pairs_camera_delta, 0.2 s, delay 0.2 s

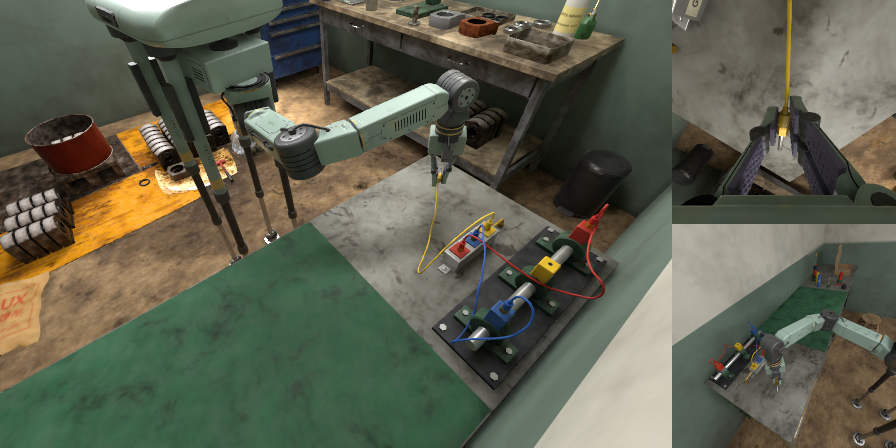R 288 -130 843, 11 64 76, -97 -10 23, 13. Base. Camera 637, -3 -67 -74

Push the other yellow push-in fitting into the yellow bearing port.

position x=+21 y=+0 z=-83 rotation rx=-17.9 ry=+9.1 rz=-15.7 grip=-13 | base forward=+0 left=+0 turn_left=+0.0
